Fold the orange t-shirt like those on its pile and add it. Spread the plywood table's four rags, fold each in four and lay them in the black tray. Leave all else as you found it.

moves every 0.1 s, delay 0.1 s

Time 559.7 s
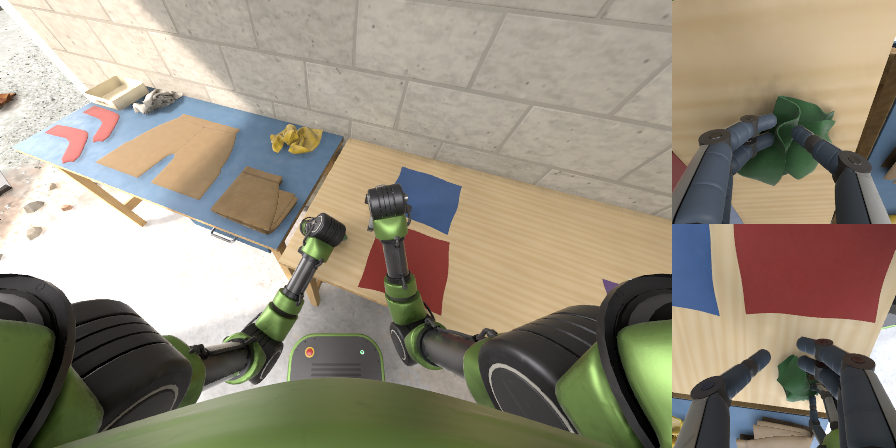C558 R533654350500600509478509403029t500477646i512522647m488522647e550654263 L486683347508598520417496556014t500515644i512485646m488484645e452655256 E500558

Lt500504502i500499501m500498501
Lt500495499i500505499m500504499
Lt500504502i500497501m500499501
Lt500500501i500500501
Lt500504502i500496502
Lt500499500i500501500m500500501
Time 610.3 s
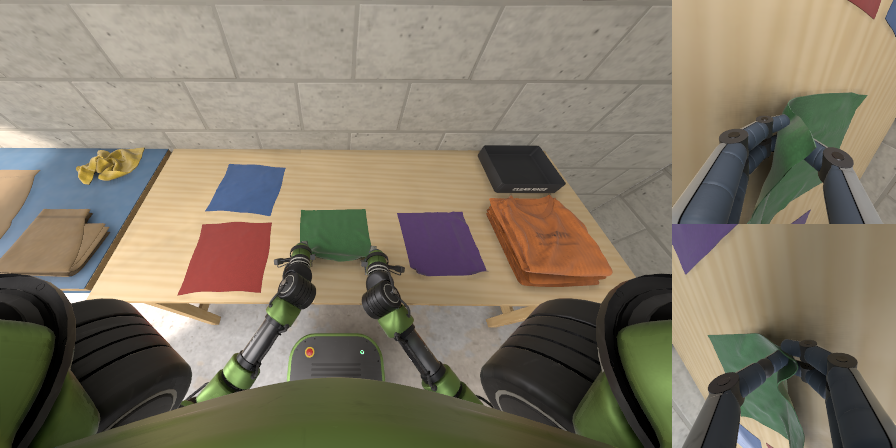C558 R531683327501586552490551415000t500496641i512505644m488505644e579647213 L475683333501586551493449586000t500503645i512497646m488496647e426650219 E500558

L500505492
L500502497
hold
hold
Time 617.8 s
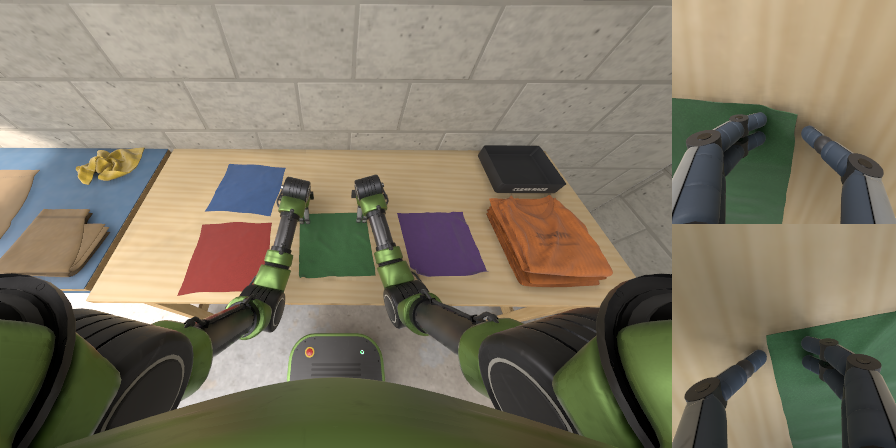C558 R527688380500600497495497400038t500472645i512527647m488527647e547647282 L471688379500600497496503600038t500528645i512473647m488472646e453649280 E500558

R499503499499500500500
hold
Rt500498501
Rt500499501i500499500m500499500 Li500501500
R499502498t500503500i500496499m500496499 Lt500497499i500503499m500503499
Rt500502501i500497500m500497500 L500503498t500492498i500507498m500506498
Rt500504499i500496499m500496499 Lt500485496i500512497m500512497
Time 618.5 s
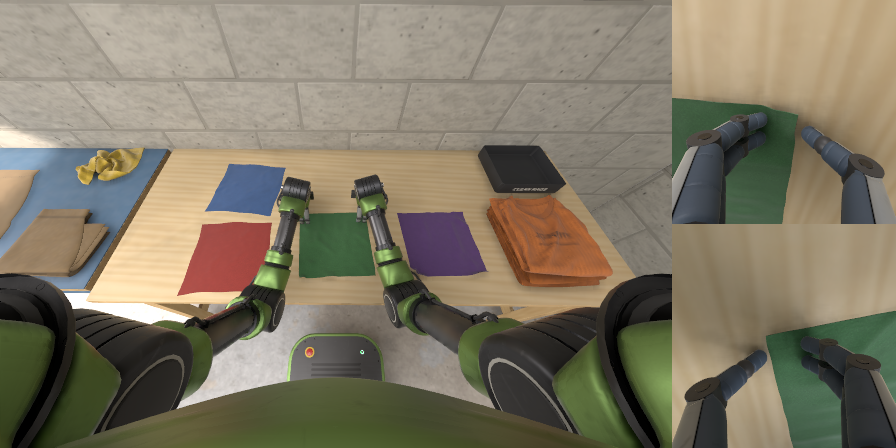C558 R527688381500600497495497400036t500473645i512526647m488525647e547647282 L471688379500600497496503600036t500527645i512474646m488474646e453649280 E500558

R500502496t500510497i500492498m500493498 L500502497498500500500t500484495i500512497m500512497
R500503496498500500500t500516495i500488497m500488497 Lt500482494i500515496m500515496
R500502496 L500500497t500488496
Rt500511497i500490498m500490498 Lt500496500i500506500m500505500
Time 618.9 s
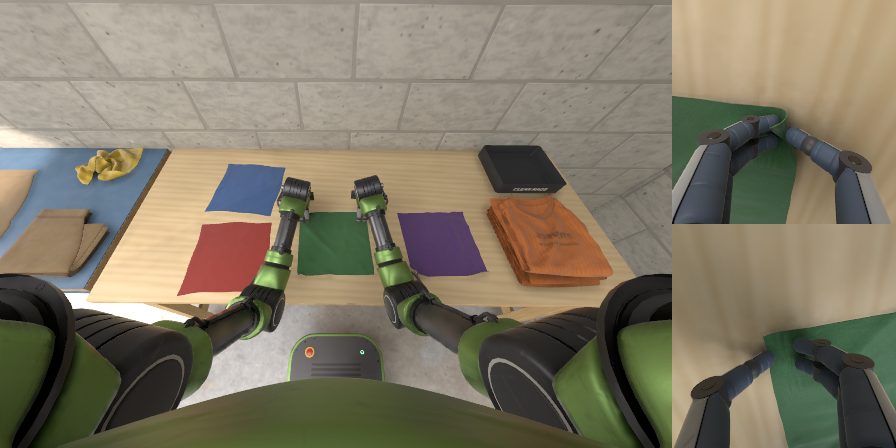C558 R527689380500600495495495400012t500486641i512515644m488515644e547647282 L471689378500600495496505600000t500507638i512490642m488490642e453648280 E500558

Rt500506499 Lt500502502i500501501
R500499498t500502501i500497500m500497500 L500499498t500505504i500497502m500497503
R500499498t500499502i500500501m500500501 L500499498499500500500t500509505i500493503m500494503
R500499497499500500500t500496503i500502502m500502502 L500499497t500511505i500491504m500492504
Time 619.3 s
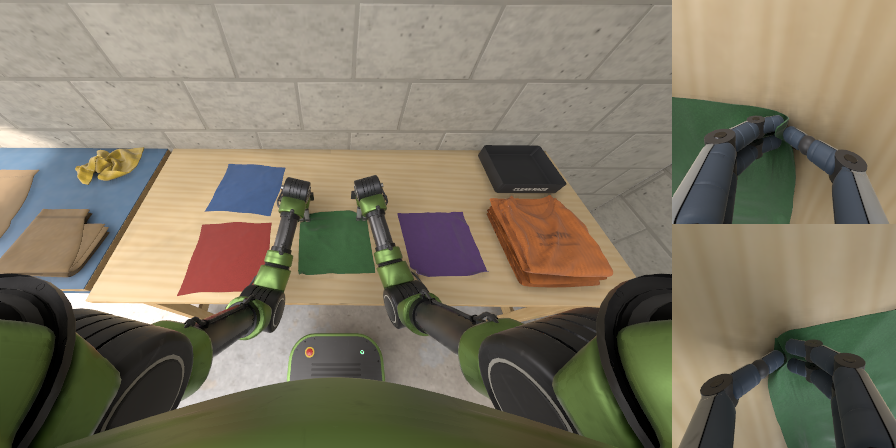C558 R527689379500600495495495400002t500491641i512510643m488510643e547647282 L471689378500600495496505600002t500509641i512491643m488490643e453649280 E500558

Rt500494503i500504502m500504502 Lt500508504i500493503
R500500498t500493503i500506502m500505502 L500501498t500507503i500495502m500495502
R500501499499500500500t500493503i500505502m500505502 L500502498499500500500
R500501499t500493503i500505502 Lt500506502i500498501
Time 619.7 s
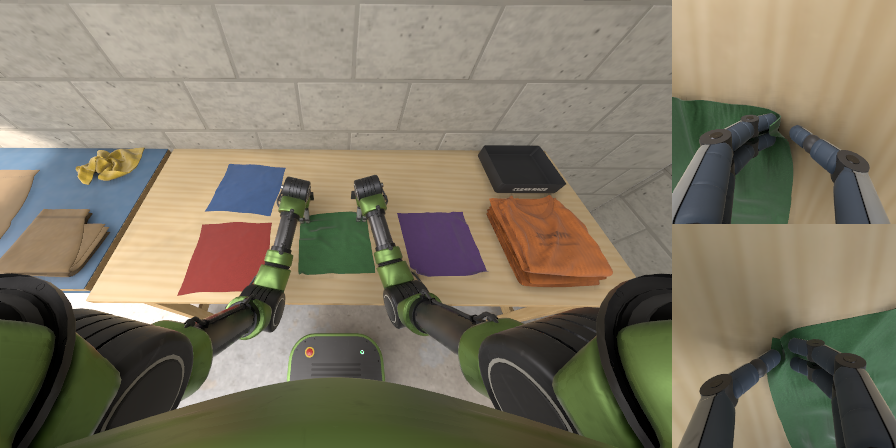C558 R527688379500600494495494400010t500487643i512514645m488514646e547647282 L471688378500600494496506600015t500515644i512483646m488483647e453649280 E500558

Rt500493503 Li500498501m500498501
Rt500493503i500503501 Lt500506502m500500501
Rt500492503 Lt500507503m500501500
hold
Rt500491502i500499500 Li500500501m500501499
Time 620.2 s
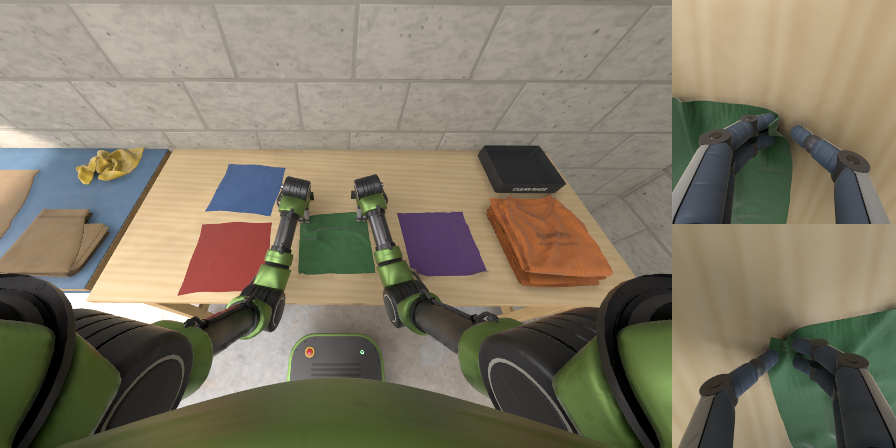C558 R527688379500600494495494400015t500485645i512518647m488516647e547647283 L471688378500600494496506600017t500516645i512482647m488483647e453648281 E500558

Rt500491502 Li500501500
Lt500507502
Lt500508502i500502499
Rt500492503
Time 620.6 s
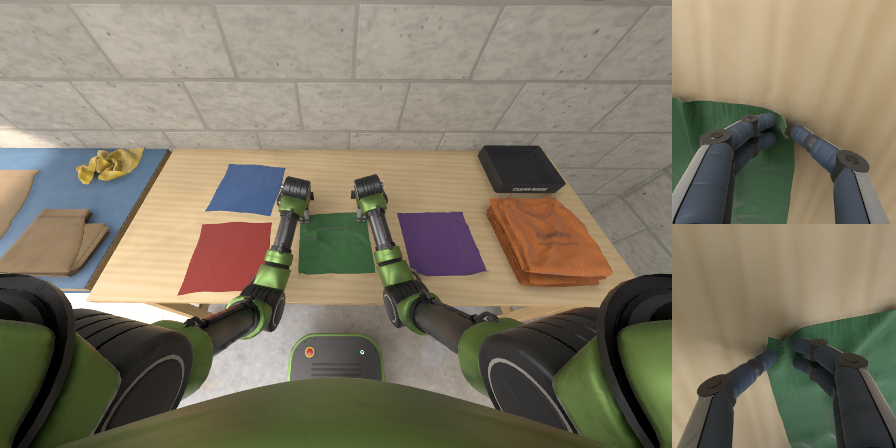C558 R527688379500600494495494400017t500483645i512517647m488516647e547647283 L471688378500600494496506600016t500516645i512483647m488484646e453648281 E500558

Rt500495502i500498500m500498500 Lt500505502i500503499m500501500
Rt500501500i500496499m500497499 Lt500499500i500503499
R500503499499500500500t500508497i500492497m500492497 L500504499499500500500t500495498i500505498m500504499
Rt500515494i500487495m500488495 L500504498498500500500t500489496i500509497m500508497
R500502497498500500500t500519491i500486494m500485494 L500503497t500484493i500512495m500512495
Rt500517491i500486494m500486494 L500502496498500500500t500485493i500512495m500512495
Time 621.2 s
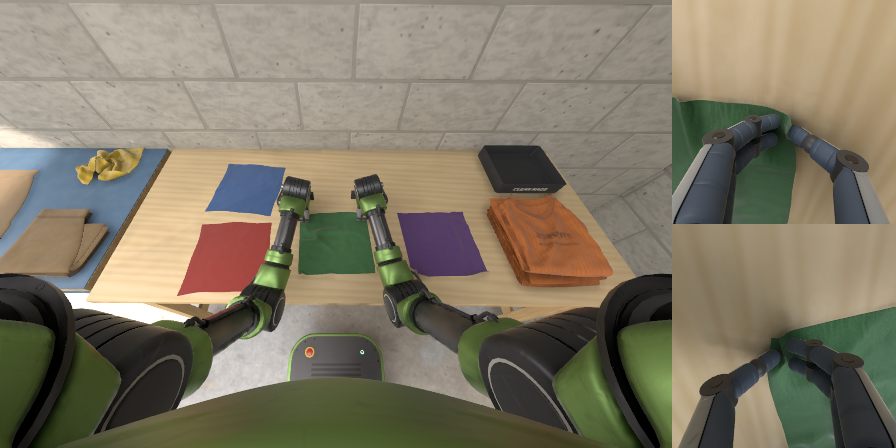C558 R527688379500600493495493400003t500490643i512510644m488510644e547647282 L471688377500600494496506600007t500512643i512488645m488487645e453648280 E500558

R500500498498500500500t500515492m500488495 L500500497498500499500t500484492i500513495m500513495
R500500498498500500500t500516492i500487495m500488495 L500500498498500499500
R500500498498500500500 L500500499498500500500i500512495
R500500498497500500500m500487495 L500500499497500500500i500513495m500512495
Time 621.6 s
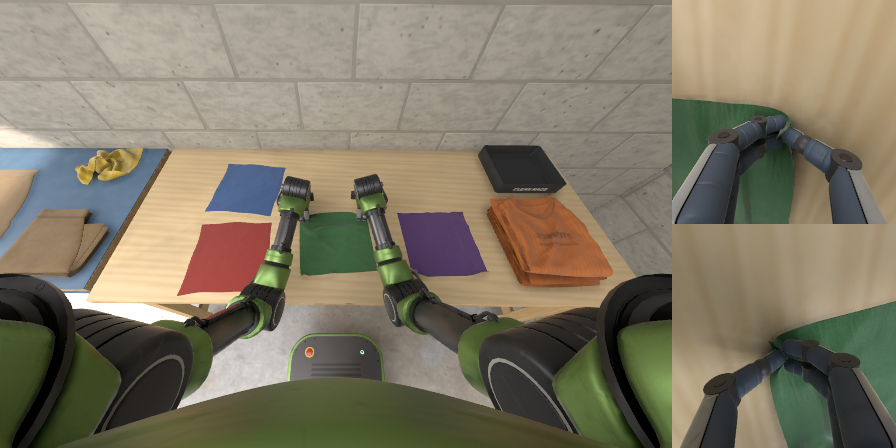C558 R527689378500600491495491401000t500493642i512507644m488507644e546647283 L471689377501600491496509600000t500505641i512493644m488493643e453648281 E500558

Ri500487494 L500500498
R501500499498500500500 L500500498498500500500t500485492
Rt500517491m500487494 Li500513494m500512495
Ri500487494
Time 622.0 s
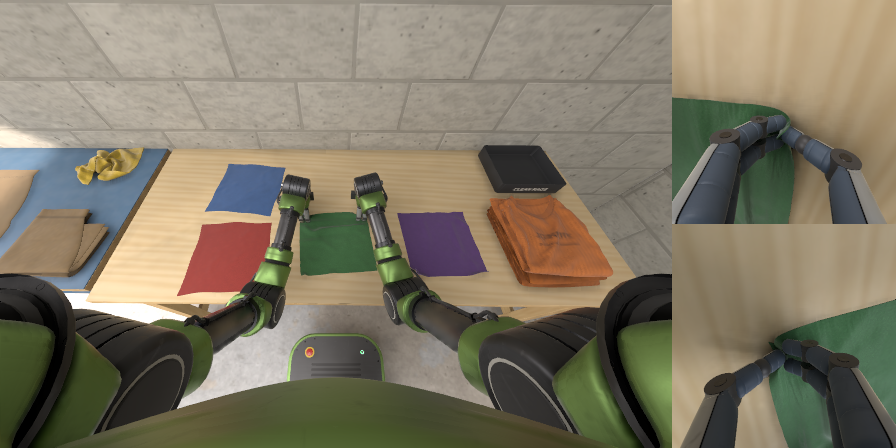C558 R527689378500599489495489401000t500493642i512507644m488506644e546646284 L471689376501599489496511599000t500505641i512494644m488493644e454648282 E500558

hold
hold
R500496496501500500500 L500496496501500500500
R501491494503499500500 L500491494503500500500
R501484489505499500500 L501484489505500500500m500513494
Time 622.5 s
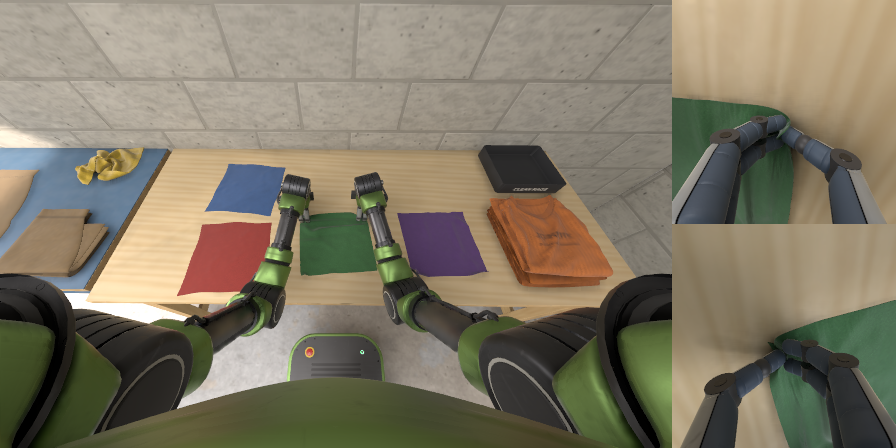C558 R527688377500599489495489401000t500493642i512507644m488506644e546647283 L471688375500599489496511599000t500505641i512494644m488493644e454648281 E500558

R502478486507499500500 L502478485508500500500
R502475482509499501500 L502475481509500501500
R502474480510499501500 L502475478510499501500
R503475478511499501500 L502475476511499501500
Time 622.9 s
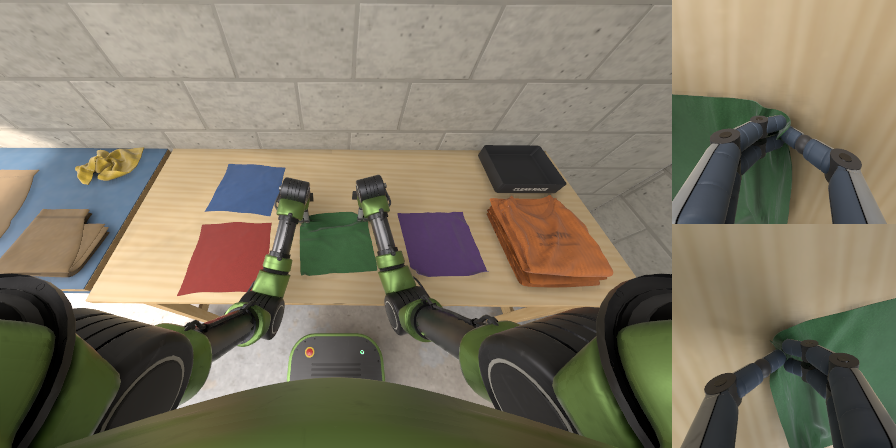C558 R527682373499600496496496400000t500493642i512507644m488506644e547649278 L471682372500600497496503600000t500505641i512494644m488493644e453650276 E500558

R503477477512499500500 L502477475512499501500
R503479476512499500500 L503479473512499501500
R503481474513499500500 L503481472512499500500
R504484473513499500500 L503484470513499500500
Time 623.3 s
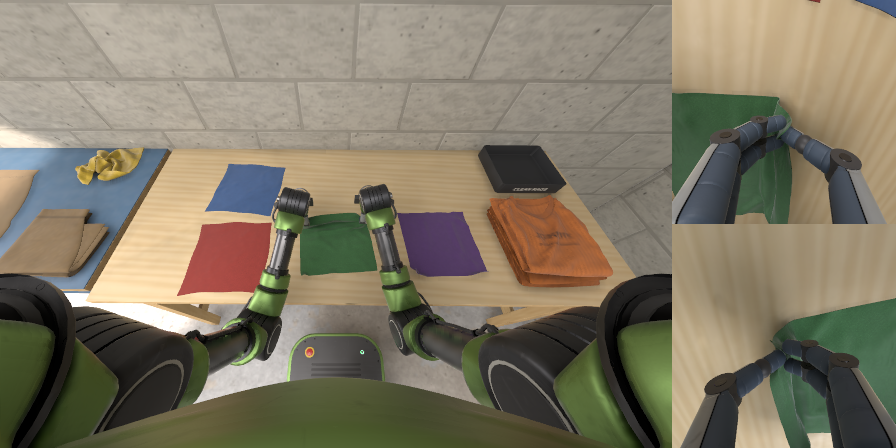C558 R528675367499600509497509400000t500493642i512507644m488506644e549652268 L472675364499600509495491599000t500505641i512494644m488493644e452653266 E500558

R504487471513499501500 L503487469513499501500
R504490470513499501500 L503489468514499501500
R504492470514499500500 L503492467514499501500
R504496469513498500500 L503496466513499501500
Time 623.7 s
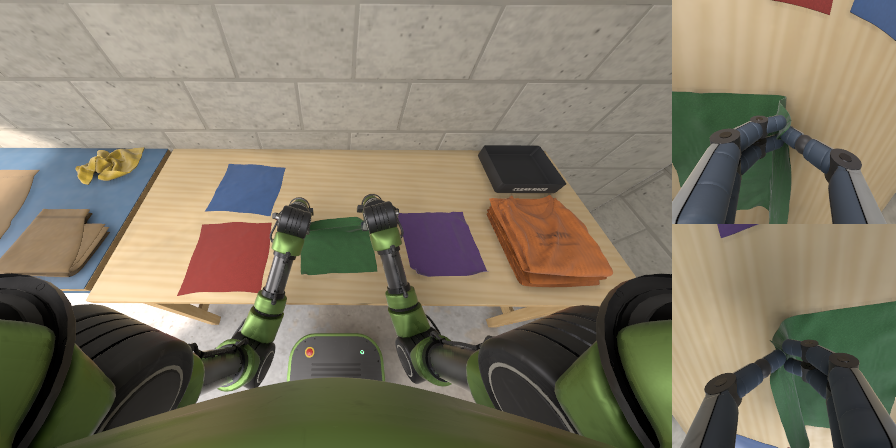C558 R529671359498597523498523403000t500493642i512507644m488506644e553655255 L473671355498597524494476597000t500505641i512494644m488493644e448655253 E500558

R504500469513498500500 L503500466512499501500
R504505470512498501500 L503505467512499500500
R504509471512499501500 L503508468511499500500
R503512471511499500500 L503512469511500500500
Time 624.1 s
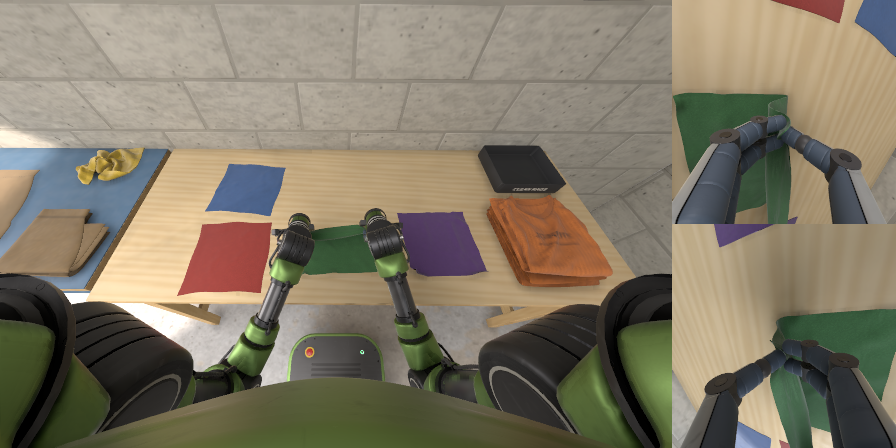C558 R530671349497592538500538408000t500493642i512507644m488506644e560655235 L474671345497592538492462592000t500505641i512494644m488493644e440655234 E500558

R503514472510499500500 L503514470510500501500
R503517473509499500500 L503517471509500501500
R503519475508499500500 L503519473508500500500
R503522477506499501500 L502522475507500500500
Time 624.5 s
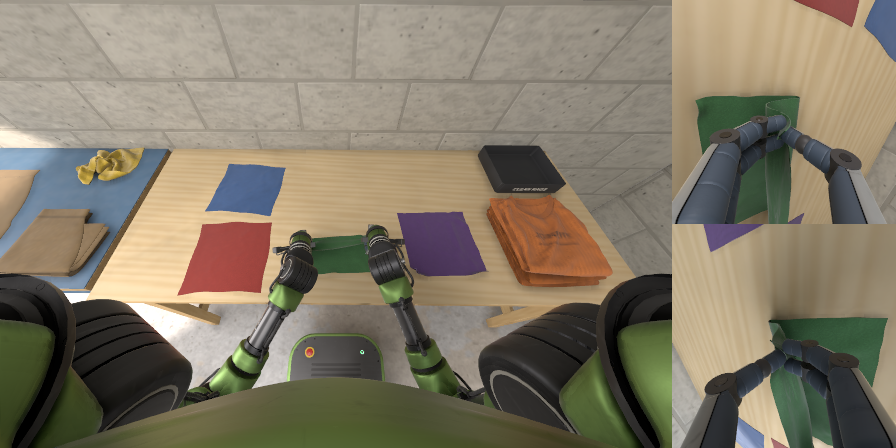C558 R531675342497588547501547412000t500493642i512507644m488506644e565653224 L475675337497588547492453588000t500505641i512494644m488493644e433653226 E500558

R503523479505499501500 L502523477506500500500
R503521483504499500500 L501521481
R502517487504500500500 L501517486503500500500
R501511492 L501511491
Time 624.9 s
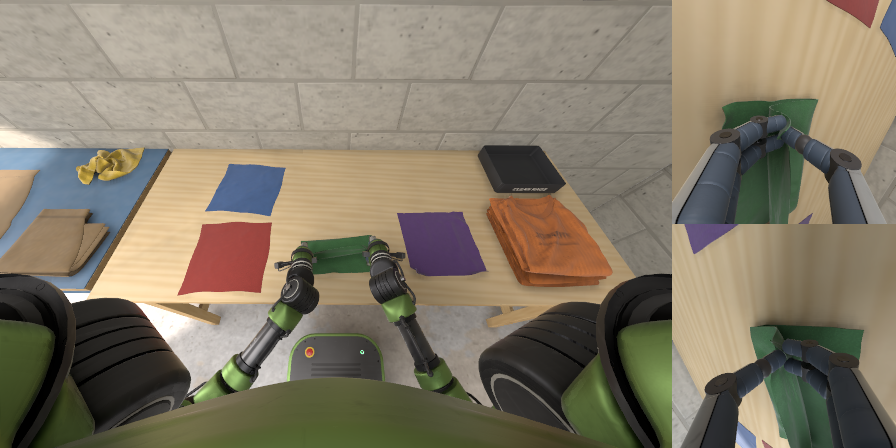C558 R532682336496586552501552414000t500493642i512507644m488506644e570650215 L475682330497585552492448585000t500505641i512494644m488493644e425650220 E500558

Ri500486494
L500502498
R500500499
hold
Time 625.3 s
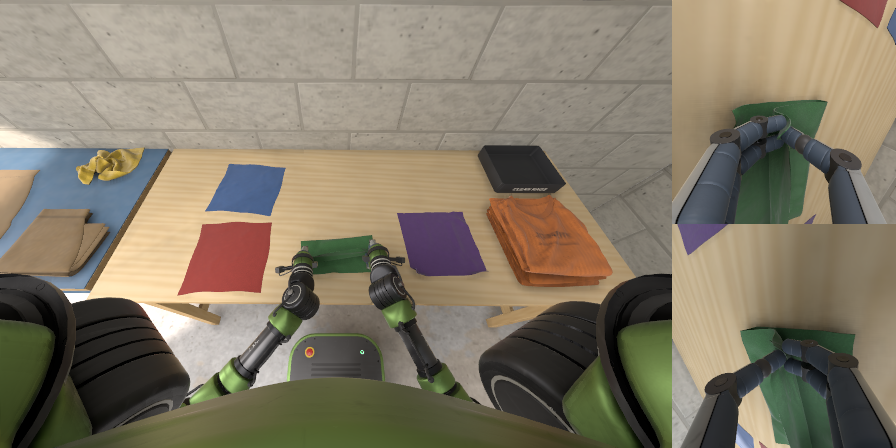C558 R532684334496585553501553415000t500493642i512507644m488506644e572649212 L476684329497585553492447585000t500505641i512494644m488493644e423649219 E500558

hold
R501500495 L500501500
R501501491 Lm500512494
R502501488499500500500t500516492i500487494 L500501499499499500500t500486493i500512495m500511495
R501500488498500500500t500514493i500489495m500489495 L500500498498499500500t500489495i500510496m500509496
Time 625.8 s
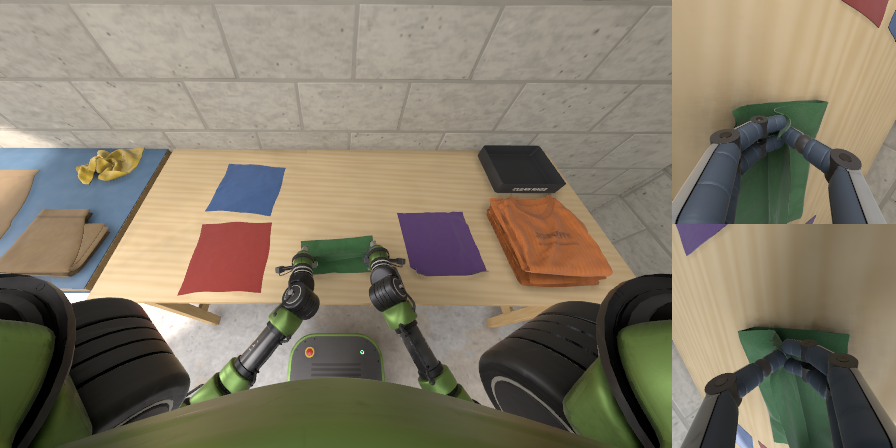C558 R532684333496585553501553415000t500493642i512507644m488506644e572648211 L476685329497585553492447585000t500505641i512494644m488493644e423649219 E500558

R501499491497500500500t500510496i500491497m500492497 L500499497497500500500t500492497i500507497m500506498
R500499494497500500500t500509496i500492497m500493497 L500499497497500500500t500494498i500506498m500505498
R501499496497500499500t500505498i500496498m500496498 L500499497497500500500t500498499i500503499m500503499
R500499496497500499500t500497501i500503500m500503500 L500499496497500500500t500506502i500496501m500497501
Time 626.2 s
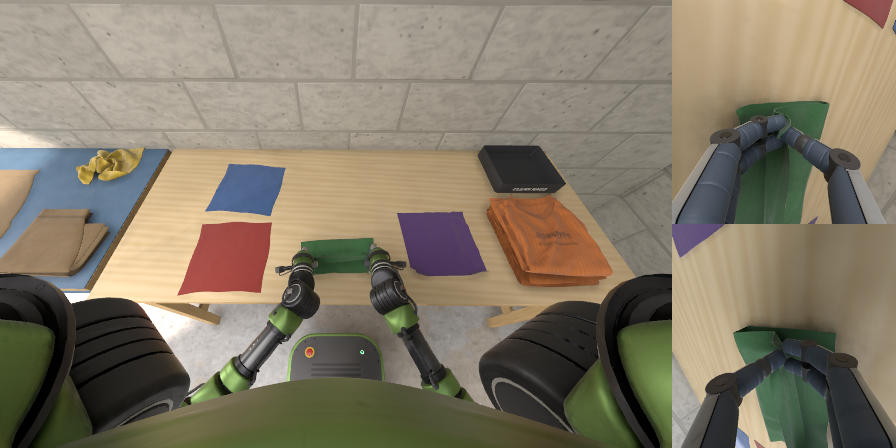C558 R532684330496586551501551414000t500493642i512507645m488507645e574647210 L476685328497586550492450586000t500505642i512493645m488493644e423649219 E500558

R501499496496500499500t500491503i500508502m500507502 L500499496496500500500t500511504i500492502m500493502
R501499496494500500500t500489503i500509502m500509502 L500499495495500499500t500512504i500491502m500491502
R501499495493500500500i500508502m500508502 L501499495494500499500t500509502i500492501m500492501
R500499494492500500500t500495501m500506501 L501499494493500499500
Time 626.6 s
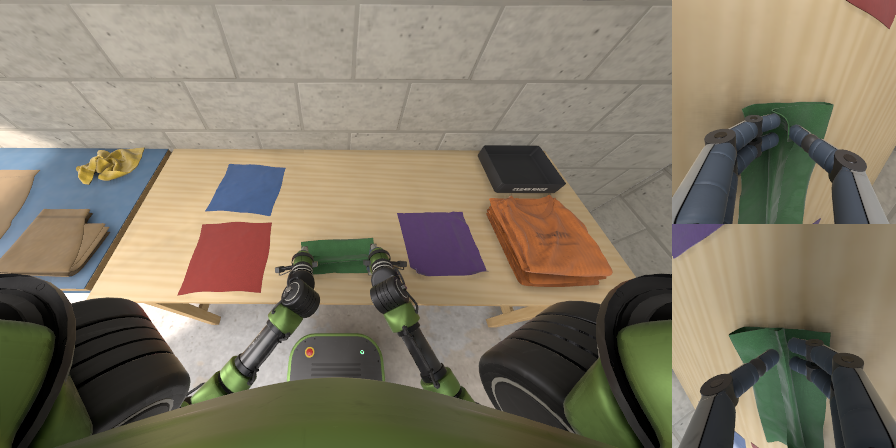C558 R533684329497589546501546411013t500485645i512514646m488514646e574647210 L476684327497589546492454588012t500515646i512486647m488486646e424649220 E500558

R500499492492500499500t500496500i500504500m500504500 L501499492491500500500t500504500i500496500m500496500
R500499489490500499500t500496500i500504500m500504500 L501499488490500499500t500504500i500496500m500496500
R501500482489500499500 L501499483488500499500
R501500477487500499500t500498500i500503500m500503500 L502500477487500499500t500502500i500497500m500497500
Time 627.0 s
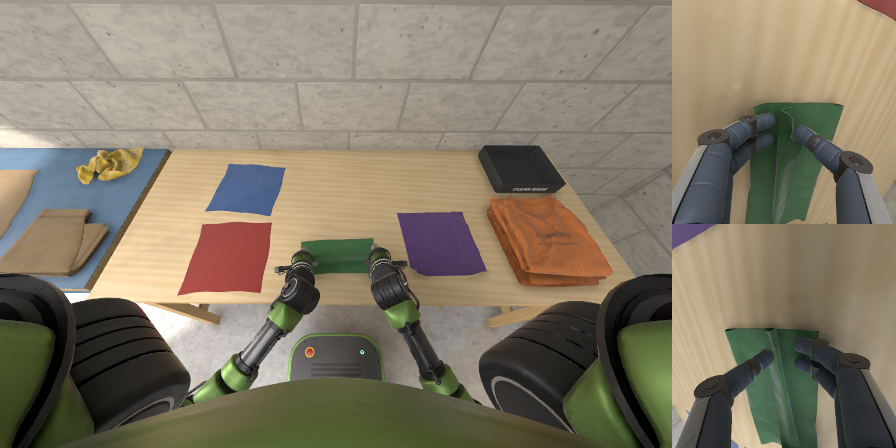C558 R533684326497593538502538407023t500479645i512519647m488519647e572648212 L476684324497593538491462592022t500521646i512481647m488481646e425650220 E500558

R502501473486500499500 L502500473487500499500
R502500471486500499500t500499500m500501500 L502500471486500499500t500501500
R502497471487500499500 L502497471487500499500
R502493472489500499500 L502494473489500499500
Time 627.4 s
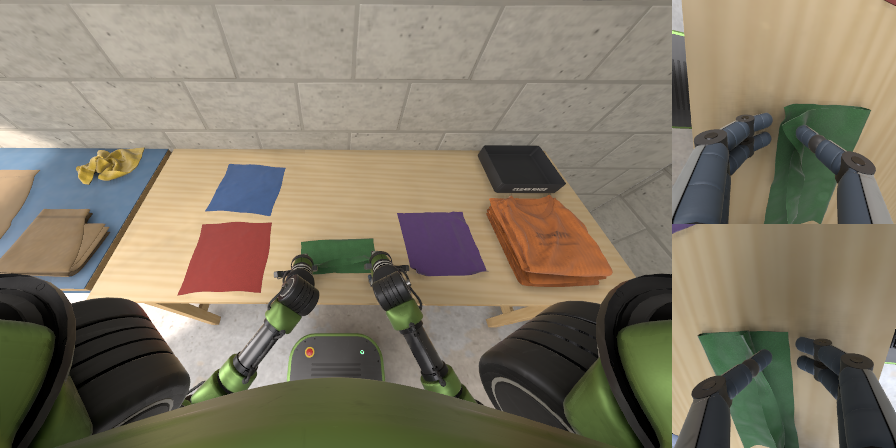C558 R534685318498597524502524403026t500478645i512521647m488521647e573648211 L476685316498597524491476597026t500522646i512479647m488479646e424650220 E500558

R502490478492500499500 L502491478492500500500
R501490483494500500500 L501490483494500500500
R501492490 L501492490
hold
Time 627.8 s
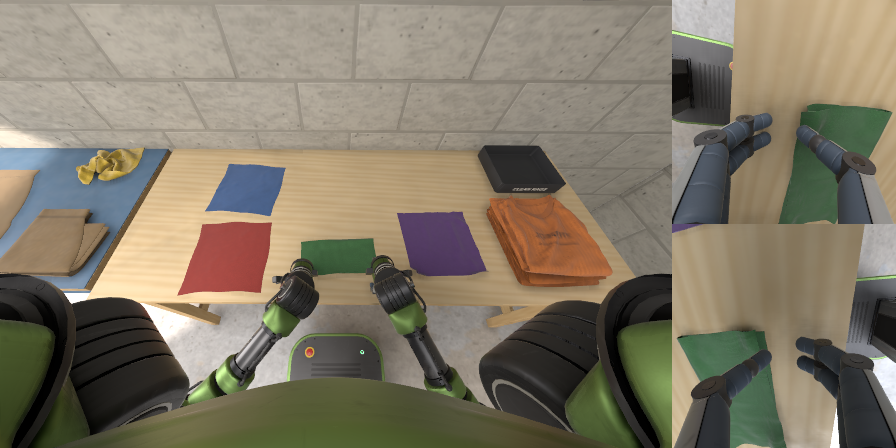C558 R534682311499599516502516401027t500478645i512521647m488521647e575647210 L477682309499599516491484598027t500522646i512479647m488479646e423650221 E500558

R500498498 L500498498
L500499499499500500500
hold
hold
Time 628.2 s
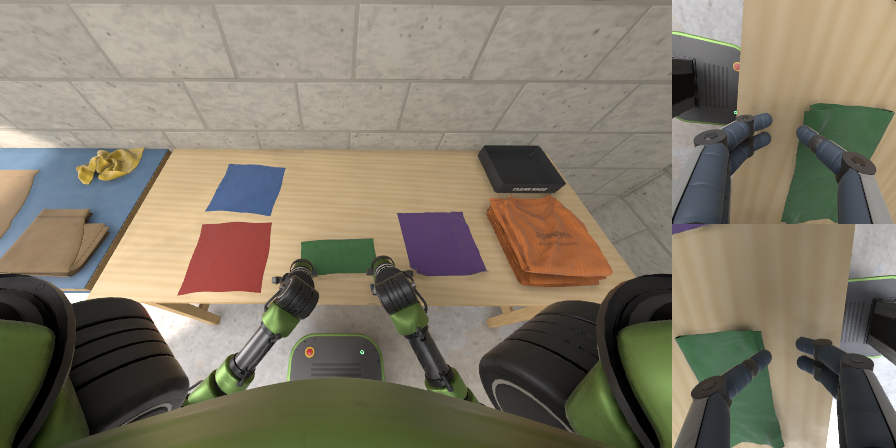C558 R534681310499599514502514401027t500478645i512521647m488521647e575647210 L477681308499599514491486599027t500522646i512479647m488479646e423650221 E500558

R498492503499500500500m500501500 L499492504i500499500
R497483507t500498500i500502500m500502500 L497483511499501500500t500502500i500498500m500498500
R495474519498501499500 L496475524498502499500
R494471531498502499500t500497500i500503500m500502500 L495471537t500503500i500498500m500497500
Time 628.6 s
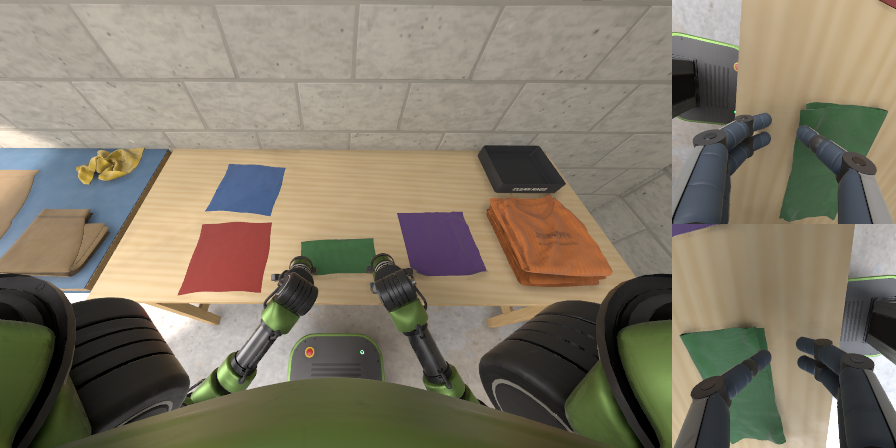C558 R533678311499599514502514401028t500477645i512522647m488522647e574648212 L477679310499599513491487599028t500523646i512478647m488478646e425650222 E500558

R494475543497502499500 L495475548497502499500
R494482550496502499500t500498500m500502500 L494482555497502500500t500502500i500498500m500498500
R495489555496501500500 L494489559496501500500
R496494557496501500500t500499500i500502500m500502500 L494494561496501500500t500501500i500498500m500498500
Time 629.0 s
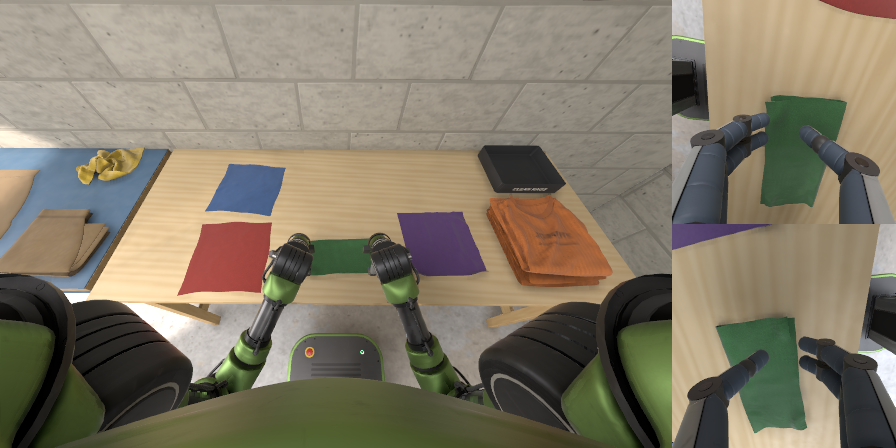C558 R531671326500600510500510400033t500474645i512524647m488524647e562655232 L475671326500600509493491599034t500526646i512476647m488475646e440655235 E500558

R497497559496501500500t500499500 L495497561496501500500t500501500m500499500
R497498560496501500500t500498500m500502500 L496498561497501500500t500502500i500498500m500498500
R497499560496501500500 L497498560497501500500m500499500
R497499560497500500500i500501500m500502500 L497498560497500500500i500498500m500498500
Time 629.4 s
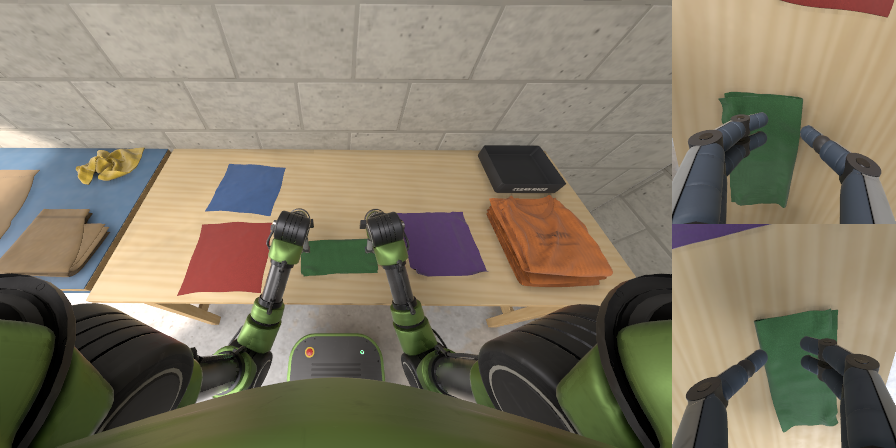C558 R531671342500600505499505400036t500473645i512526647m488526647e555656247 L474671343500600505494495600036t500527646i512474647m488474646e447656249 E500558

R498498561497500500500t500499500 L497499560497500500500m500499500
R498498559497500500500t500499500i500502500 L497499558497500500500t500501500m500499500
R499498552 L497499550498501500500
R499499540499501500500 L497498540
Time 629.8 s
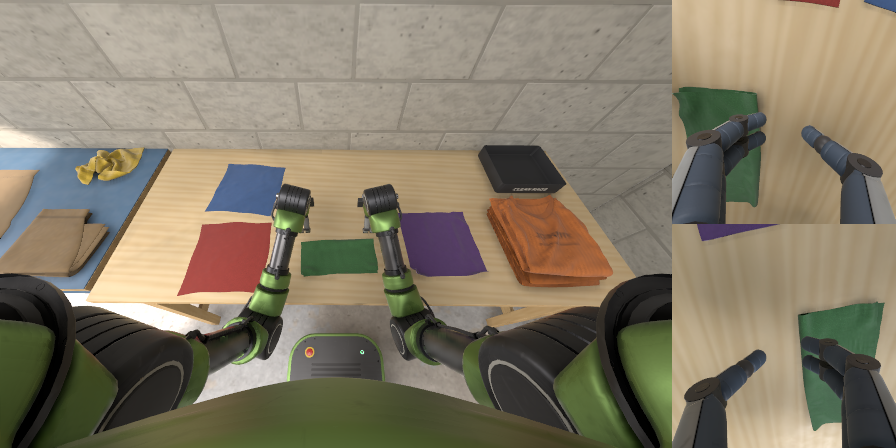C558 R530671361500600501499501400039t500471645i512527647m488528647e550653266 L473671362500600501495499600039t500528646i512472647m488473647e452653266 E500558

R499498525 L499498524
R500498512 L499498512500500500500
hold
hold
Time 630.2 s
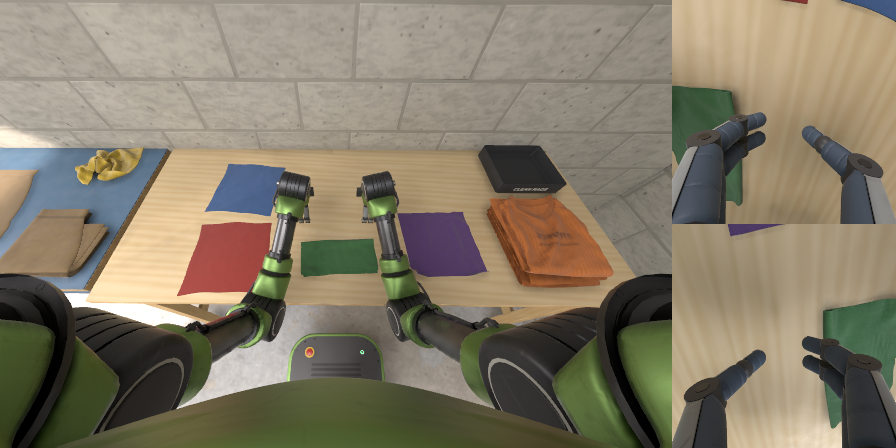C558 R530670369500600500498500400040t500471645i512528647m488528647e548650275 L473671369500600500495500600039t500529646i512472647m488473647e454650275 E500558

hold
hold
B500498500
B500491500
B500481500
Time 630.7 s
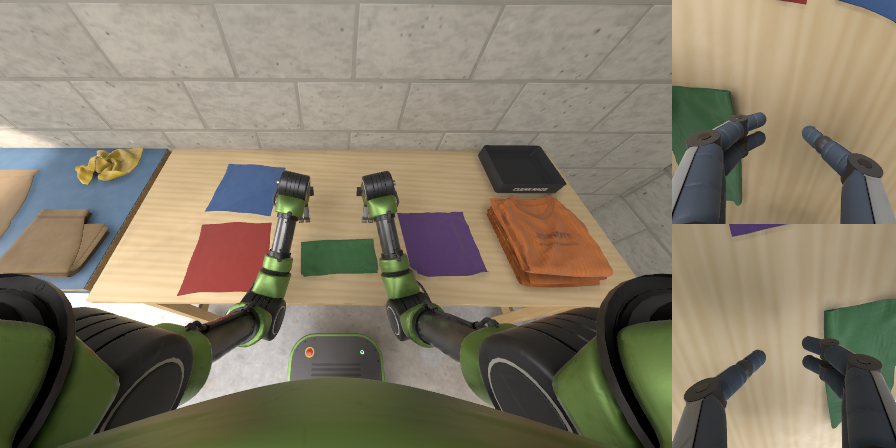C558 R530670370500600500498500400040t500471645i512528647m488528647e549650275 L473671370500600500495500600039t500529646i512472647m488473647e454650276 E500558

B500470499
R504500499 B500461499
B500453499
B500446499
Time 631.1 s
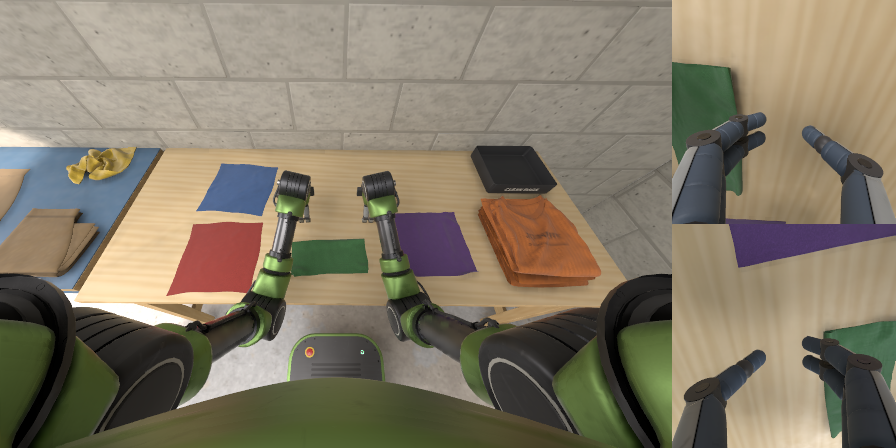C558 R531670370500600500498500400040t500471645i512528647m488528647e550650275 L474671370501600500495500600039t500529646i512472647m488473647e455650276 E500558

B500440499
B500436499
B499433499
B499432498
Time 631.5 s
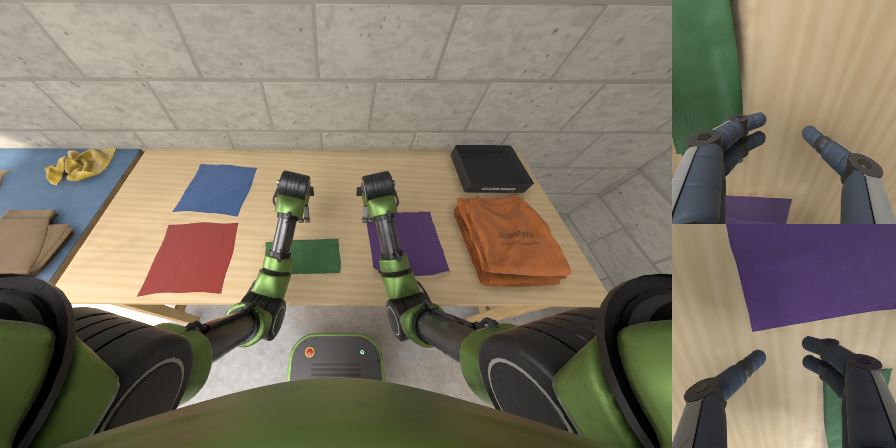C558 R530670370500600500498500400040t500471645i512528647m488528647e549650275 L473671370500600500495500600039t500529646i512472647m488473647e454650276 E500558

B500432498
B500433499
B500436499
B500441499
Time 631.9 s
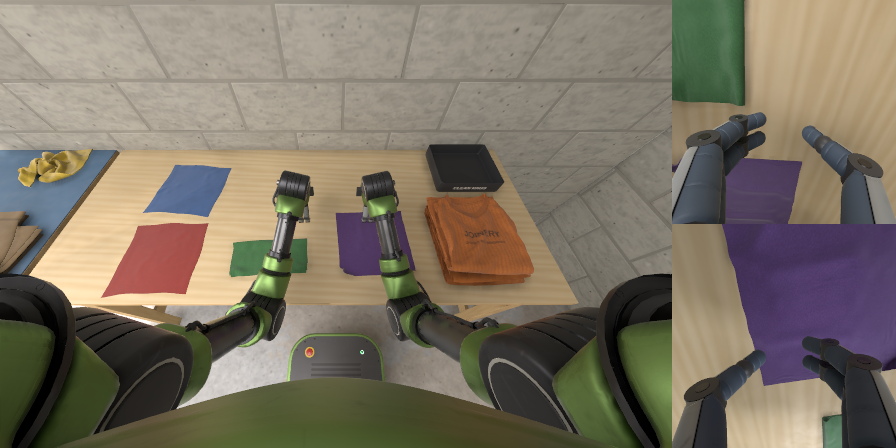C558 R530670370500600500498500400040t500471645i512528647m488528647e548650275 L473670370500600500495500600039t500529646i512472647m488473647e453650276 E500558

B500447499
B500453499
B500461499
B500471499
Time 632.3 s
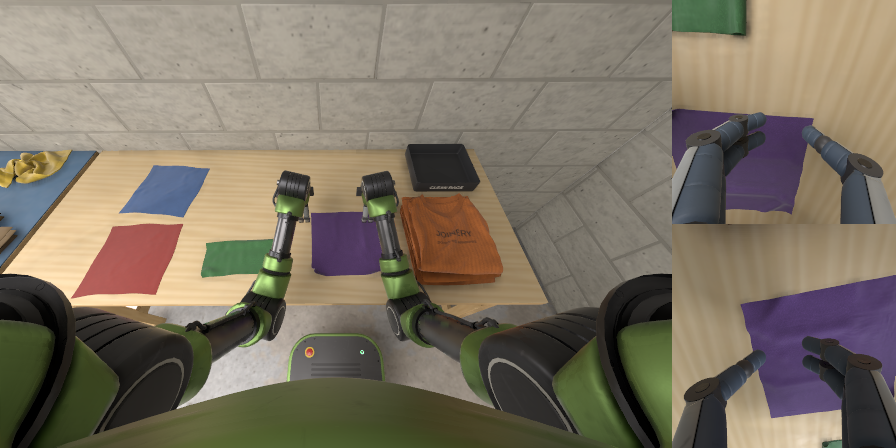C558 R529670370500600500498500400040t500471645i512528647m488528647e547650275 L472670370500600500495500600039t500529646i512472647m488473647e453650276 E500558

B500481499
B500491500
hold
hold
